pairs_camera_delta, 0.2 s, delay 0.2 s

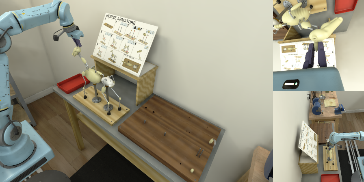R -346 -276 926, 18 67 72, -78 -35 52, 11. Base. Camera 714, 6 -79 -61

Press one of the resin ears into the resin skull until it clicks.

position x=+0 y=+5 z=+5 grip=-11
